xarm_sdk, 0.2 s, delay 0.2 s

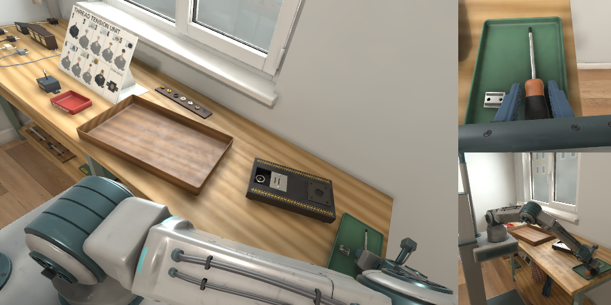R 538 -488 26, 66 6 -75, 9 -100 0, 37. Base. Camera 3 -196 662, 66 29 -69, 55 -81 18
arm.set_servo_cartesian([538.3, -487.9, 26.0, -179.9, -41.7, 4.8])
arm.set_gripper_position(282)
base.move(0.0, 0.0, 0.0)

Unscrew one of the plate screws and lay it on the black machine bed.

arm.set_servo_cartesian([541.3, -456.1, 85.4, -179.9, -35.1, 4.8])
